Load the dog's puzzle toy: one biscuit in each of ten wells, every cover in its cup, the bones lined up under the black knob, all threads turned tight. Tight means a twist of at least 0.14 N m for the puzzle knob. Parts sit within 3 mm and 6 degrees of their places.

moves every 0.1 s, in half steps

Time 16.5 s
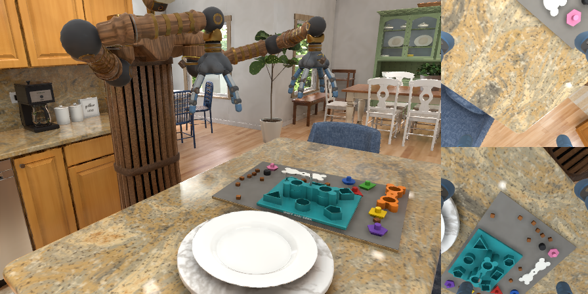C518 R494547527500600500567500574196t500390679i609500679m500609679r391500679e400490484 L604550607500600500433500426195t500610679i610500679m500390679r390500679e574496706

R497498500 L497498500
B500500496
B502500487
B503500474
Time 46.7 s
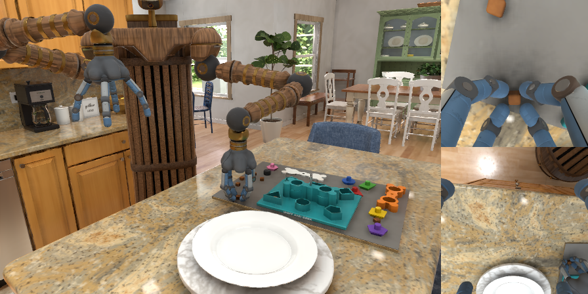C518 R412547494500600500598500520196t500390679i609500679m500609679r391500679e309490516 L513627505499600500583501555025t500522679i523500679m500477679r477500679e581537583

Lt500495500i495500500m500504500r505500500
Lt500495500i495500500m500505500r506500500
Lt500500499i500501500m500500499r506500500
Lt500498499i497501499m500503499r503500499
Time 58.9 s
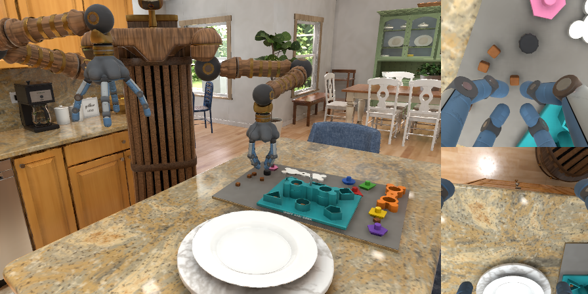C518 R412547494500600500598500520196t500390679i609500679m500609679r391500679e309491516 L540613545500600500579500561027t500524678i524500678m500476678r476501679e594525633

hold
L498524502500498500500
L498548502500496500500e498532489
L497560504e498538491
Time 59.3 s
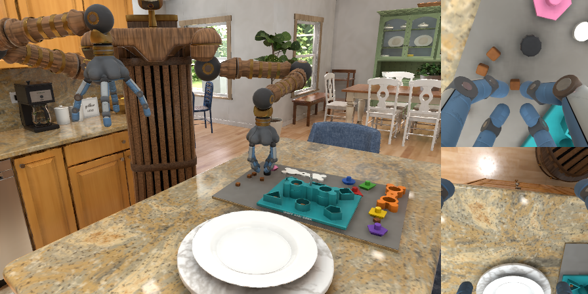C518 R412547494500600500598500520196t500390679i609500679m500609679r391500679e309491516 L540618546500600500578500562027t500524678i524500678m500476678r476501679e594528633

L498556502e496534487
L498538502
L498516502t500498501i498500501m500502501r503499500
L497506504t500496501i496500501m500504501r505499500
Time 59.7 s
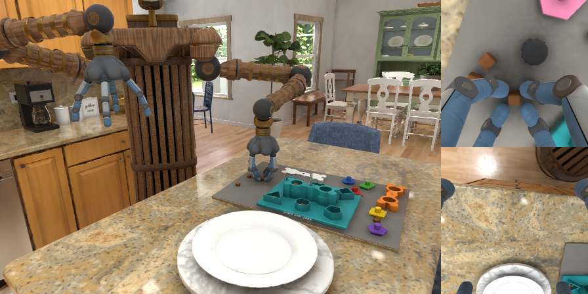C518 R412547494500600500598500520196t500390679i609500679m500609679r391500679e309491516 L540627546500600500578500562027t500523679i523500679m500477679r476500679e594533632

L498502502t500495500i495500500m500505500r505500500
Lt500494499i494500499m500506499r506500499
Lt500498499i497500499m500503499r502500499
L498500502t500496497i493500496m500507496r506500496
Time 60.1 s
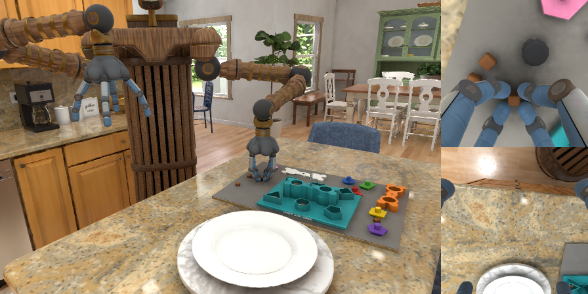C518 R412547494500600500598500520196t500390679i609500679m500609679r391500679e309491516 L540627546500600500578500562021t500520680i521500680m500479680r480500680e594533632

Lt500493496i489500494m500511494r510500494
L498496502t500491496i487500493m500513493r513500494
L498478500r512500494
L503456492500502500500t500492496
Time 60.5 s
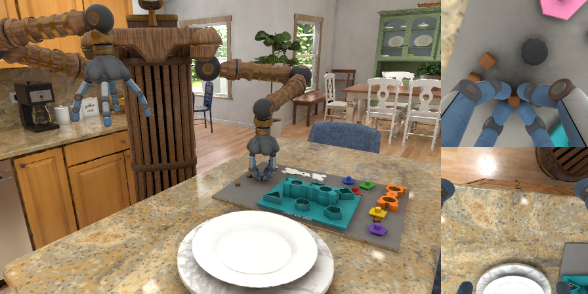C518 R412547494500600500598500520196t500390679i609500679m500609679r391500679e309491516 L540626545500600500578500562019t500519679i520500679m500480679r481500679e594532632

L519436475500506500500
L537426454500510500500
L548428438500514500500
L553436430500516500500e500460455
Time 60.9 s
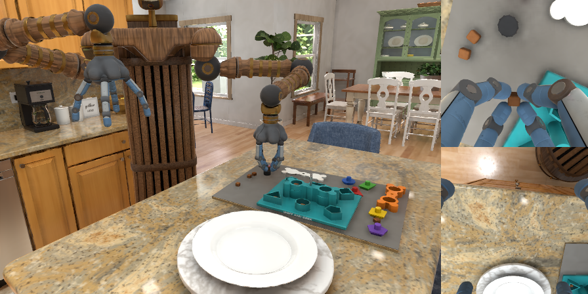C518 R412547494500600500598500520196t500390679i609500679m500609679r391500679e309491516 L548611536500600500582500557019t500519679i520500679m500480679r481499679e594524629

L558442429500516500500
L560446426500516500500
L561452424498516498500
L561458422498518498500e491486437
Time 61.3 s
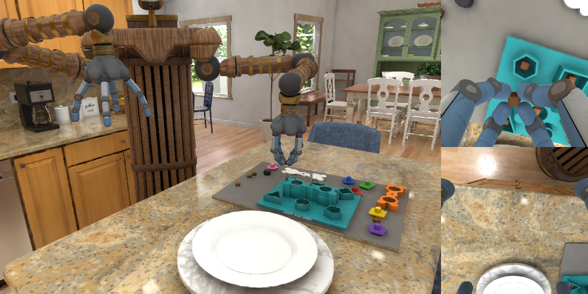C518 R412547494500600500598500520196t500390679i609500679m500609679r391500679e309491516 L561599519499600501589500546019t500519679i520500679m500480679r481499679e593517619

L563464422498518498500e488490431
L564472418498518498500e485494426
L564488418498518498500e482506421
L565502420498518498500e479516417
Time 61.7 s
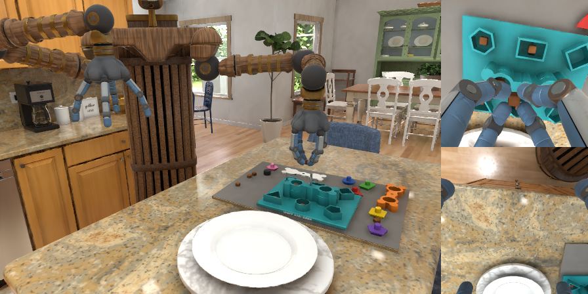C518 R412547494500600500598500520196t500390679i609500679m500609679r391500679e309491516 L576594501499600501594501533019t500519679i520500679m500480679r481499679e591515605

L558530429498514498500e478530423
L547556444498510498500e478542431
L528566467e482548452
L510558488e489542474
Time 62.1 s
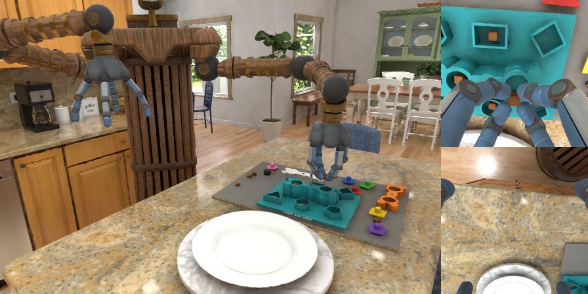C518 R412547494500600500598500520196t500390679i609500679m500609679r391500679e309491516 L587603488499600501597501525019t500519679i520500679m500480679r481499679e587521593

L498542502e493534484
L497526506e494524489
L497512504e494514489
hold
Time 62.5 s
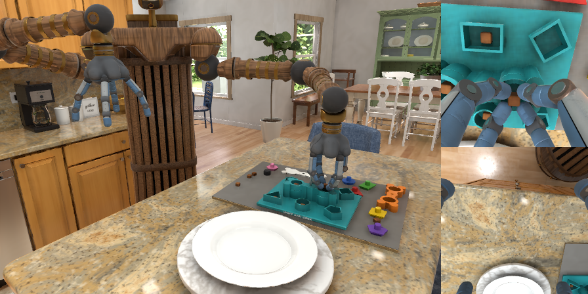C518 R412547494500600500598500520196t500390679i609500679m500609679r391500679e309491516 L587610488500600500597500525019t500519679i520500679m500480679r481499679e587525593

hold
hold
Lt500494497i490499495m499509495r509501496
Lt500498499i497500499m500503499r503500499
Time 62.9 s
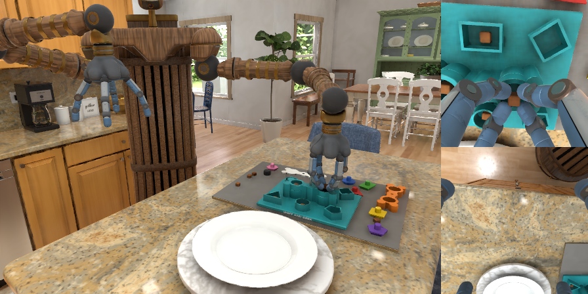C518 R412547494500600500598500520196t500390679i609500679m500609679r391500679e309491516 L587610488500600500597500525019t500519679i520500679m500480679r481500679e587525593

Lt500501500i501500500m500499500r499500500
Lt500501500i501500500m500499500
Lt500502499i502500499m500498499r498500499
Lt500502500i502500500m500498500r498500500
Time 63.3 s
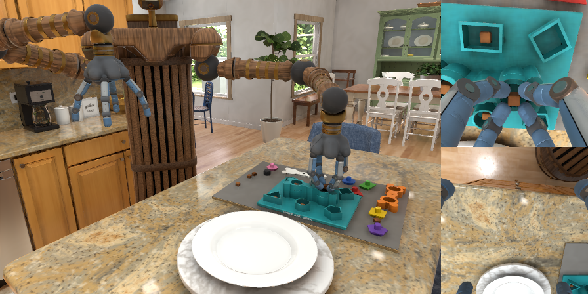C518 R412547494500600500598500520196t500390679i609500679m500609679r391500679e309491516 L587610488500600500597500525023t500521679i522500679m500478679r479500679e587525593

Lt500503500i503500500m500497500r497500500
Li502500500m500498500r498500500
L496494501m500499500
L496476501
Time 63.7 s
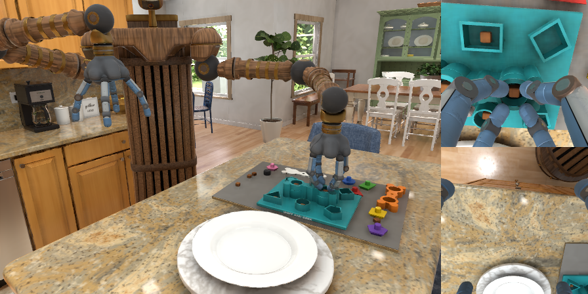C518 R412547494500600500598500520196t500390679i609500679m500609679r391500679e309491516 L587609488500600500597500525028t500524679i524500679m500476679r477500679e587525593

L493454505
L479432516e502472500
Re514504490 L458422529e504462511
L436434541e505470515
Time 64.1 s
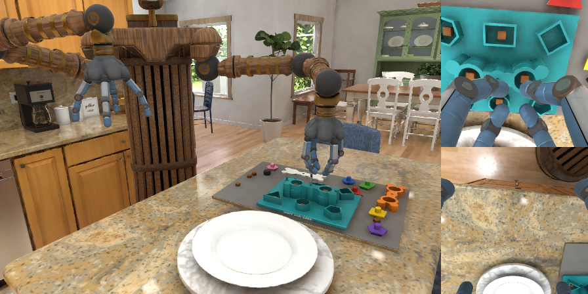C518 R412547494500600500598500520196t500390679i609500679m500609679r391500679e309491516 L582597491500600500597500525028t500524679i524500679m500476679r477500679e588517596

L420456550e506480521
L411478555e506494521
L408494556502502502500e505502517
L408506558e505504517
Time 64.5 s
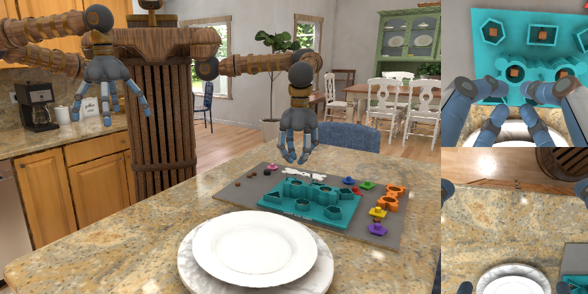C518 R412547494500600500598500520196t500390679i609500679m500609679r391500679e309491516 L565591502501600500597499525028t500524679i524500679m500476679r477500679e590513604

L408512558
L408518558
L408524558
L408528556e499518494
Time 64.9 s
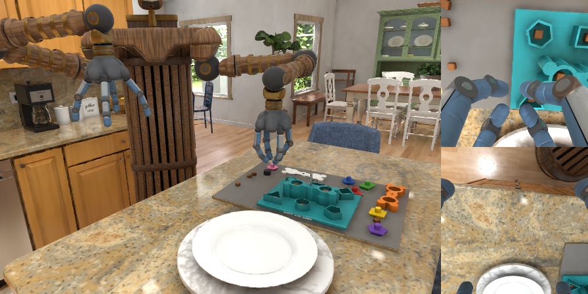C518 R412547494500600500598500520196t500390679i609500679m500609679r391500679e309491516 L543596516500600500597500525028t500524679i524500679m500476679r477500679e591515608

L411532555e499518492
L413534555e497524485
L415538556500502500500e497532483
L417542552e495534481
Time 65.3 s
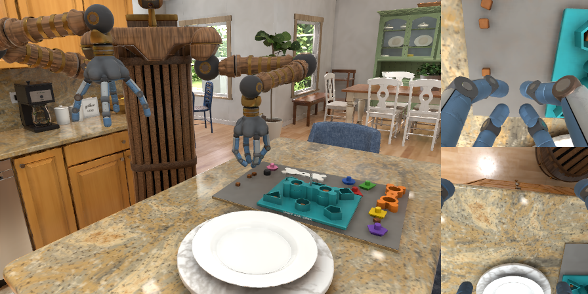C518 R412547494500600500598500520196t500390679i609500679m500609679r391500679e309490515 L527603526501600500597499524028t500524679i524500679m500476679r477500679e591518607

L424546547e496536479
L445542535502500502500
L465532522
L481520513
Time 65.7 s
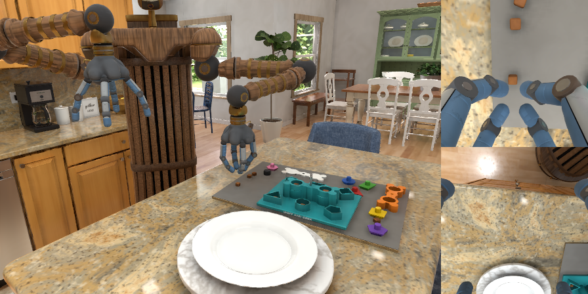C518 R412547494500600500598500520196t500390679i609500679m500609679r391500679e309491516 L514612534500600500597500524028t500524679i524500679m500476679r477500679e590524603

hold
hold
hold
L498524500500504500500
L500548500500508500500
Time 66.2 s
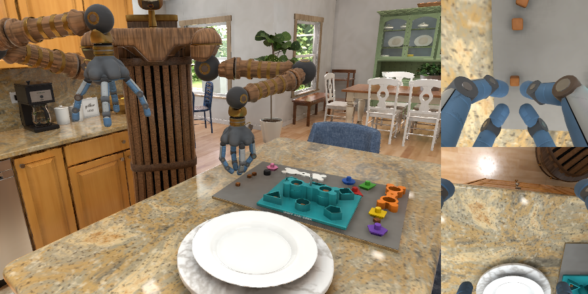C518 R412547494500600500598500520196t500390679i609500679m500609679r391500679e309491516 L514615534500600500597500523028t500524679i524500679m500476679r477500679e590526603

L498560502500506500500
L498556502
L497538504
L498516502t500497500i497500500m500503500r502500500e497504493
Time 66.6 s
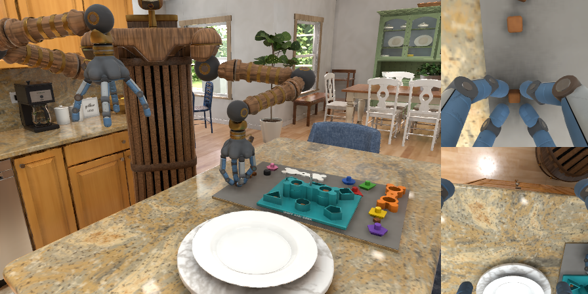C518 R412547494500600500598500520196t500390679i609500679m500609679r391500679e309491516 L514626534499600501598500520028t500524679i524500679m500476679r477500679e589534603

L498506502t500495500i495500500m500505500r505500500e497500493
Lt500495500i495500500m500506500
L498500502t500495500i494500500m500506500r505500500
Lt500498499i497500498m500503498r502500499
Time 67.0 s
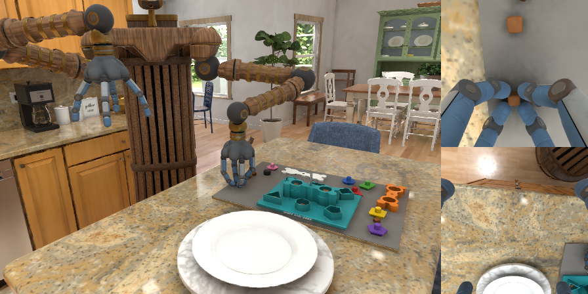C518 R412547494500600500598500520196t500390679i609500679m500609679r391500679e309491516 L514627534500600500598500520021t500520680i521500680m500479680r480500679e589533602

Lt500495497i493500496m500508495r507500496
Lt500492495i488500493m500512493r511500494
L496496501i488500493m500513493r512500493
L496478501r511500494
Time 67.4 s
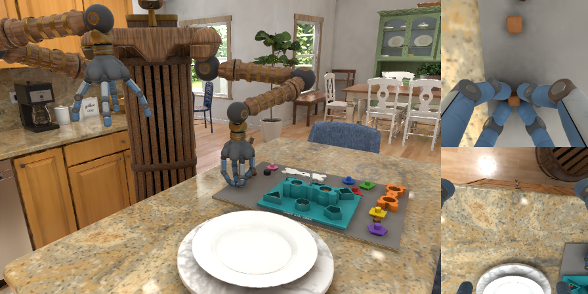C518 R412547494500600500598500520196t500390679i609500679m500609679r391500679e309491515 L514627534500600500598500520019t500519679i519500679m499480679r481500679e589533602

L500456498
L519440483500502500500m501512494
L539432464
L554440447500504500500
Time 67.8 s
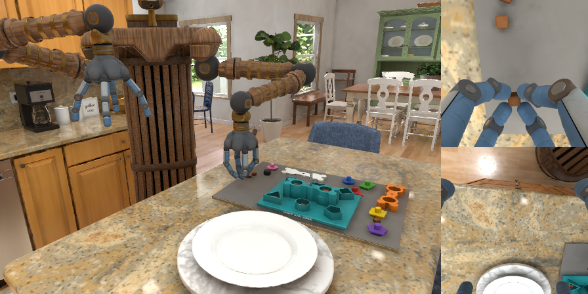C518 R412547494500600500598500520196t500390679i609500679m500609679r391500679e309491516 L519615530500600500598500519019t500519679i519499678m499480679r481500678e590526603

L564454437500506500500e498468489
L571466432
L574472428500504498500
L574478428498506498500i489501495m502512494r511499494
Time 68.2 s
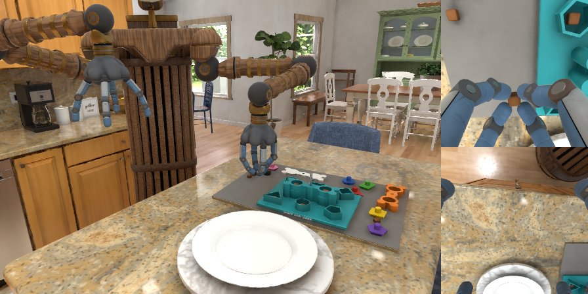C518 R412547494500600500598500520196t500390679i609500679m500609679r391500679e309491516 L535607515499600501599500515019t500519679i519499678m499480679r481500678e590520602

L574482430498506500500e491498470
L574486430498506500500e488498465
L574490428498506498500e486504457
L574494428498506498500e484512452
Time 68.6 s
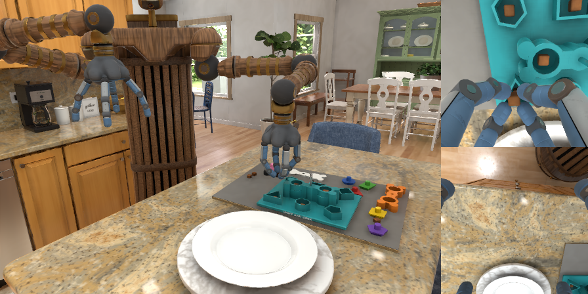C518 R412547494500600500598500520196t500390679i609500679m500609679r391500679e309491516 L551604499499600501599501511019t500519679i520500679m500480679r481500678e588519596

L574494428498504498500e479510447
L574498428498504498500e476512443
L574500428498506498500e471512436
L574506428498506498500e466516431
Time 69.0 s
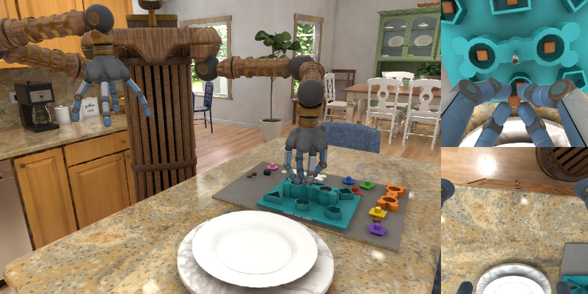C518 R412547494500600500598500520196t500390679i609500679m500609679r391500679e309491516 L568603482498600501600501506019t500519679i520500679m500480679r481500678e584520586

L572512430496506497500
L569524433
L562534440499502496500
L537544462499502496500
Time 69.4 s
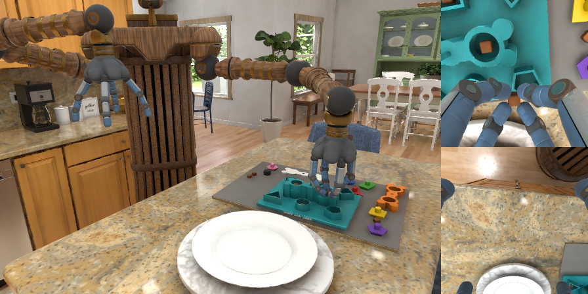C518 R412547494500600500598500520196t500390679i609500679m500609679r391500679e309490516 L584608467498600501600502503019t500519679i520500679m500480679r481500678e576525572

L512548488
L502538502
L495526503e485518483
L495512503
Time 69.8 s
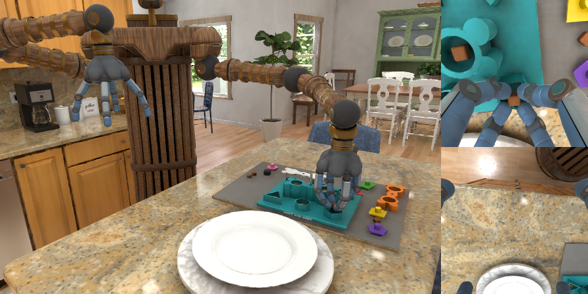C518 R412547494500600500598500520196t500390679i609500679m500609679r391500679e309490516 L587617465499600501600501503019t500519679i520500679m500480679r481500678e574529569

hold
hold
hold
hold
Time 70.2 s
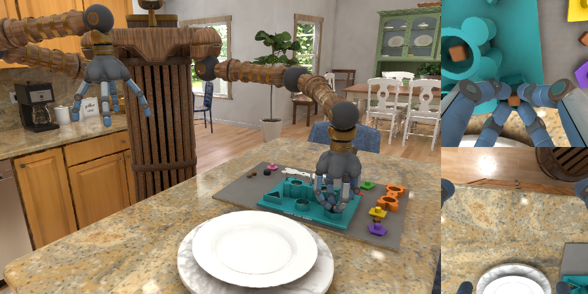C518 R412547494500600500598500520196t500390679i609500679m500609679r391500679e309491516 L586617465500600500600500503019t500519679i519500679m500480679r481500678e574529569

L495498503t500494496i491501495m501509495r508499496
Lt500498499i497500499m500503499r503500499
Lt500501500i501500500m500499500r499500500
Lt500501500i501500500m500499500r499500500
Lt500502500i502500500m500498500r498500500
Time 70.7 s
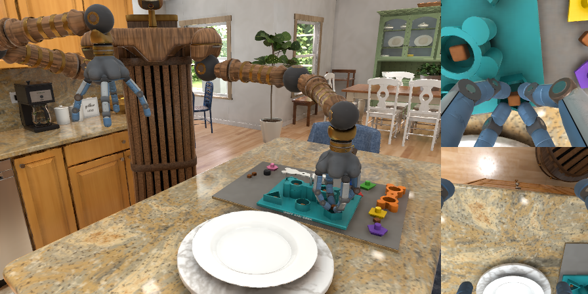C518 R412547494500600500598500520196t500390679i609500679m500609679r391500679e309491516 L586617465500600500600500503022t500520679i521500679m500479679r480500679e574529569

Lt500502500i503500500m500498500r498500500
Lt500502500m500498500r498500500
Li503500500
L495494503i503501500
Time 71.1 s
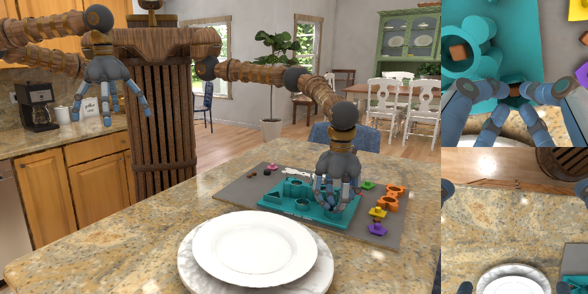C518 R412547494500600500598500520196t500390679i609500679m500609679r391500679e309491516 L586617465500600500600500503026t500523679i522499679m500477679r477500679e574529569

L497476504
L497452506t500499500i499501501m500502500r502500500
L488430520t500497498i496500498m500506497r504500498
L476420540500502500500t500494497i491500496m500510495r509500496e518460524
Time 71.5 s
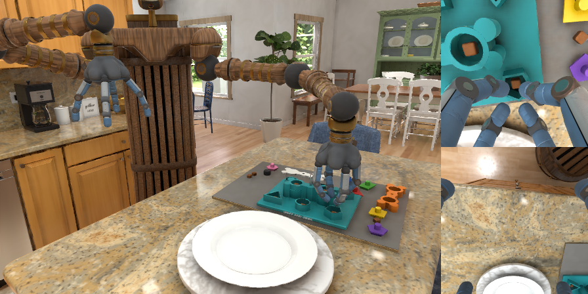C518 R412547494500600500598500520196t500390679i609500679m500609679r391500679e309491516 L585609467500600500600500503024t500522679i523500679m500478679r479500679e576525572

L466428563500504500500t500500501i499500500m500501500r500500501e528460546
L455446579t500502502m500497502r498500502e532476559
L450464586502504502500e530484560
L449478590502504502500e527492562
